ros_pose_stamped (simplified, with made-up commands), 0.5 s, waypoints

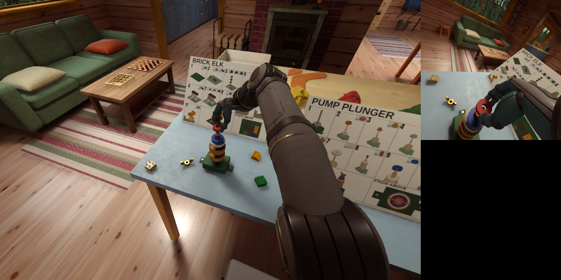R 441 331 975, -23 19 -96, 74 67 -4, 23, tips 12 20 104, 20 57 105, 5 55 105. Base. Head 22 44. Camera 16 190 1341, 67 27 -69, 37 -93 0
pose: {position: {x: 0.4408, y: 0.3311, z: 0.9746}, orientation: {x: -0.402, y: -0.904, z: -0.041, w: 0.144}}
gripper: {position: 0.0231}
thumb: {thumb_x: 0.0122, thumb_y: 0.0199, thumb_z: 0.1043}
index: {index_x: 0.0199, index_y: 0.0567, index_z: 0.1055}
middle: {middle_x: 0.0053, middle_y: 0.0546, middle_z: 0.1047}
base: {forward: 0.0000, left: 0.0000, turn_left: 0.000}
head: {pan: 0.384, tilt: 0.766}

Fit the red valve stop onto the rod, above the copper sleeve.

pose: {position: {x: 0.4408, y: 0.3311, z: 0.9664}, orientation: {x: -0.402, y: -0.904, z: -0.041, w: 0.144}}
gripper: {position: 0.0080}
thumb: {thumb_x: 0.0136, thumb_y: 0.0304, thumb_z: 0.1021}
index: {index_x: 0.0189, index_y: 0.0502, index_z: 0.1040}
middle: {middle_x: 0.0053, middle_y: 0.0521, middle_z: 0.1039}
base: {forward: -0.0001, left: -0.0001, turn_left: 0.000}
head: {pan: 0.384, tilt: 0.768}
